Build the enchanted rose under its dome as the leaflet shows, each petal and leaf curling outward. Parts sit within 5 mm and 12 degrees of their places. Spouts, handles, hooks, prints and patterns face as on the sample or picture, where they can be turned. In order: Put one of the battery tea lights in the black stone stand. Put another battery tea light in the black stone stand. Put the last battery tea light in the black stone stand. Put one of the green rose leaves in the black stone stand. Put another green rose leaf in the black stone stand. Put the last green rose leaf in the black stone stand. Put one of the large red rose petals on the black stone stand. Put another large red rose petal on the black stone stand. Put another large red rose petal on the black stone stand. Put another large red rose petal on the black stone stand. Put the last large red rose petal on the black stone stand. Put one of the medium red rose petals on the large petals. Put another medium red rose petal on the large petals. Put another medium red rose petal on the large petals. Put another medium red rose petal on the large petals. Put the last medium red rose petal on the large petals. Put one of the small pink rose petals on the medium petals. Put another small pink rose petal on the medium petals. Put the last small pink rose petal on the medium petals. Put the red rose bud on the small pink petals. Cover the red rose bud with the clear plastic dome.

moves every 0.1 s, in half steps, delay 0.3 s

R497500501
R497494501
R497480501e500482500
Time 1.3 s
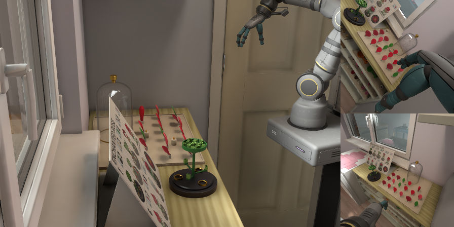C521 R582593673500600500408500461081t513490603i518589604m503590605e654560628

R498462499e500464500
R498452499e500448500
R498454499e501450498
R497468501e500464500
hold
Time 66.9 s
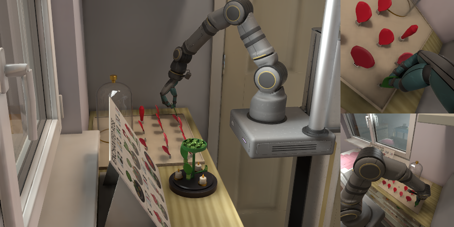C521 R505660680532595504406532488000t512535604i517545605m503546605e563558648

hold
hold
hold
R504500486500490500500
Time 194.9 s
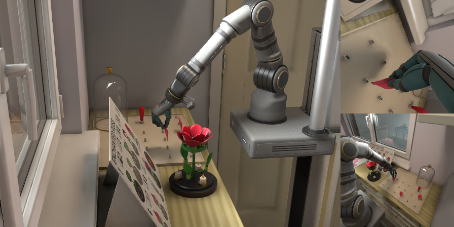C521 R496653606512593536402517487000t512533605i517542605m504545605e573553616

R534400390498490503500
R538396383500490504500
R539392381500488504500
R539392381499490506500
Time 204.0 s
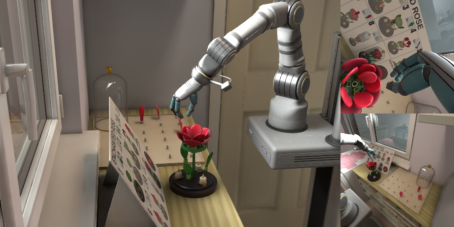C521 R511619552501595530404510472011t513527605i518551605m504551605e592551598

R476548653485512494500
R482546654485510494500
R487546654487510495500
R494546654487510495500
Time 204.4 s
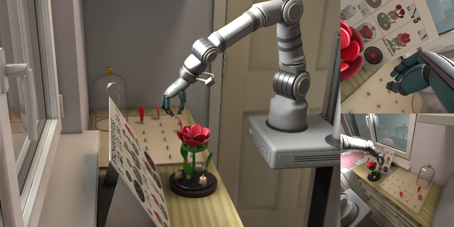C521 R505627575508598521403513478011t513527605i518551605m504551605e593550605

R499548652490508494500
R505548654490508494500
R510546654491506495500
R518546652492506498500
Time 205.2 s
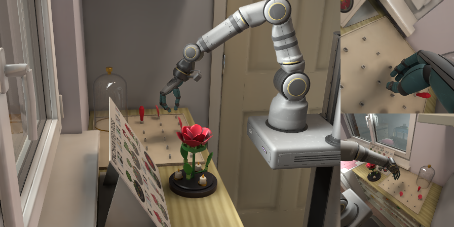C521 R505643627516599505402517486011t513527605i518551605m504551605e586551615

R515548539
R508534514500500500500
hold
hold
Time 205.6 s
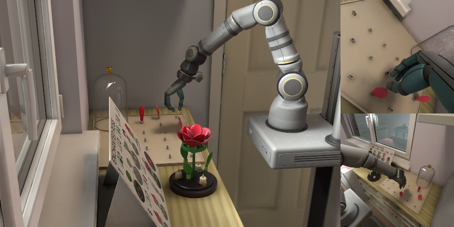C521 R509651643517599502402517488011t513527605i518551605m504551605e582553620

hold
hold
hold
hold
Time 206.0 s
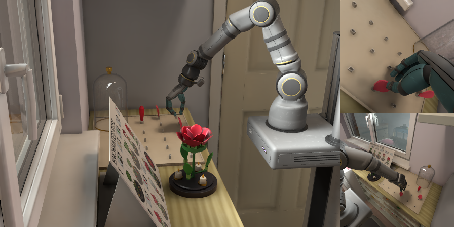C521 R510655645517599502402517488011t513527605i518551605m504551605e580554622

R498500499
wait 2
R503510499
R505522499
R507530500
R506532501
R504522500
R502512501
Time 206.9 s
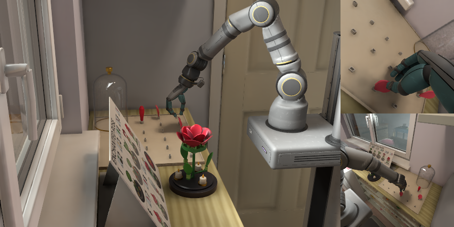C521 R510656645517599502402517488011t513527605i518551605m504551605e580555622

hold
Rt500504500i500497500m500498500
Rt500506500i500495500m500496500
Ri500495500m500496500
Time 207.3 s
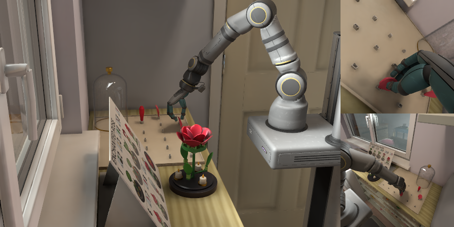C521 R511660645517599502402517488011t513527605i518551605m504551605e578555623

Rt500506500i500495500m500496500
Rt500505500i500495500m500496500
R498494499t500501500m500495500
R497486501500498500500t500504499i500497499m500499500
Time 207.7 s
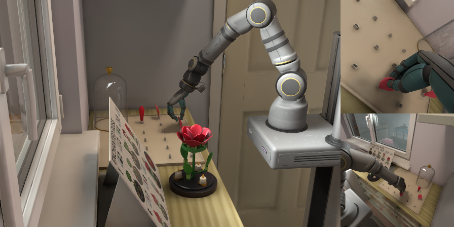C521 R511661645517599502402517488003t513532605i518547605m504548605e578556623

R497472501t501509497i499495498m500499499
R497462501t501514495i499494497m500499498
R497460501i499493497m500498498
R497466501t501513495i500491496m500496498
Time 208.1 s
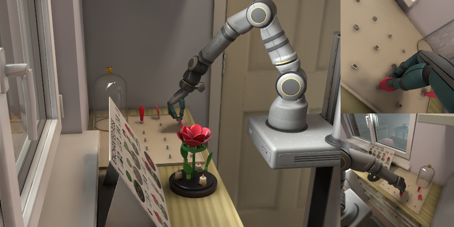C521 R511660644517599502402517487000t513533605i518544606m504545606e578555623

R497478501t502512496
hold
hold
Rt502511496i498493498m500497499
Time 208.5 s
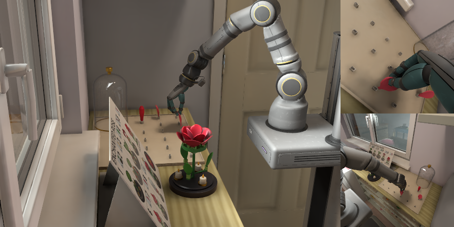C521 R510654645517599502402517487000t512535605i518545606m503546605e581554621

Rt502509497i498494498
hold
R495496493500504500500
R488492477503512499500
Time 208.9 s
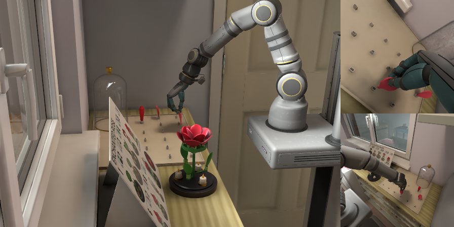C521 R510653645517599502402517487000t512535605i519544606m503546605e582553621

R480482451506524497500
R474472422509538496500
R471460400512550495500
R472452382511558497500
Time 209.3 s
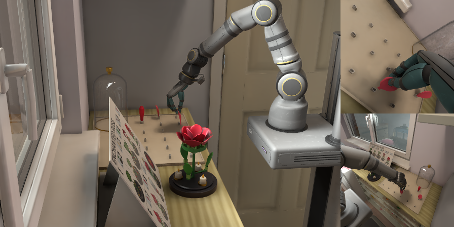C521 R510652644517599502402517489000t513535605i518545606m503546605e582553620

R476444375508566498500
R484436368507574500500t502510497i499492497e524500426
R491430365506580501500t502511496
R500426361505582503500t502512495i499491496m501496498
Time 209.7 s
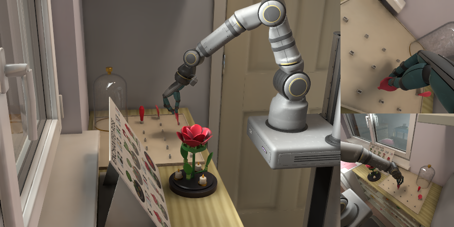C521 R506647629521598503403520513000t513535605i518545606m503546605e585552611

R507424361502584504500
R516424361501584505500
R524424364500584507500
R530422365502584508500
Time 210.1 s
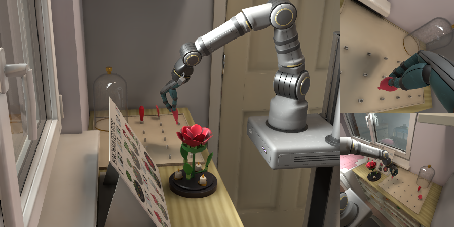C521 R504636608521598498417519552000t512535605i517545606m503546605e588552600

R534422367502584508500
R537420369504584509500
R542428369504582509500
R548450370504580509500
